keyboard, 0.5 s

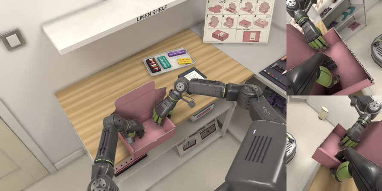R 52 1041 695, 0 100 0, -84 0 -54, 21, tips 16 36 122, 21 72 125, 4 73 125, -12 72 121, -27 68 109. L -90 1048 607, -4 100 -4, -81 -6 -58, 24, tips 15 -28 124, 21 -66 126, 4 -67 126, -12 -67 122, -27 -69 109. Base. Camera 1846, -4 77 64, 100 6 0

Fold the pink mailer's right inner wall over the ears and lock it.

R> x17 thumb 0 1 -1 index 0 -1 -1 middle 0 -1 0 L> z2 index 0 -1 -1 middle 0 1 -1
